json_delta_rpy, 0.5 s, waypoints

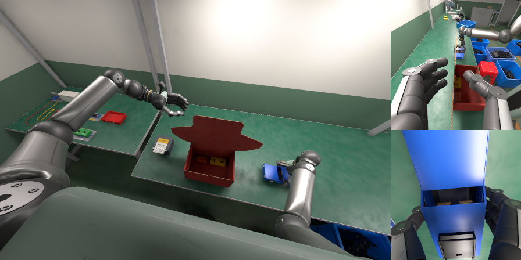R 510 -455 778, 1 0 -100, 100 -4 1, 91, tips 0 -57 145, 23 51 147, 0 52 147, -23 52 147. L 557 171 1155, 1 -94 -34, -100 -1 -1, 29, tips 0 24 145, 23 -23 147, 0 -23 146, -23 -23 146. Base. Head 12 52. Camera 129 16 1581, 60 13 -79, 21 -98 0

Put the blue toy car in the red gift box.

{"right": {"position": {"x": -6.7, "y": 39.8, "z": 72.5}, "rotation": {"roll": 0.3, "pitch": -0.1, "yaw": 0.1}, "grip": 0.60, "thumb": {"thumb_x": 0.0, "thumb_y": 24.9, "thumb_z": -1.0}, "index": {"index_x": 0.0, "index_y": -14.9, "index_z": 0.0}, "middle": {"middle_x": 0.0, "middle_y": -13.8, "middle_z": 0.0}, "ring": {"ring_x": 0.0, "ring_y": -13.8, "ring_z": 0.0}}, "left": {"position": {"x": -0.1, "y": -0.1, "z": 0.1}, "rotation": {"roll": 0.1, "pitch": -0.1, "yaw": -0.1}, "grip": 0.24, "thumb": {"thumb_x": 0.0, "thumb_y": 0.6, "thumb_z": 0.0}, "index": {"index_x": 0.0, "index_y": -0.3, "index_z": -0.7}, "middle": {"middle_x": 0.0, "middle_y": -0.3, "middle_z": 0.1}, "ring": {"ring_x": 0.0, "ring_y": -0.3, "ring_z": 0.1}}, "base": {"forward": 0.8, "left": 0.2, "turn_left": 0.0}, "head": {"pan": 0.0, "tilt": -0.4}}
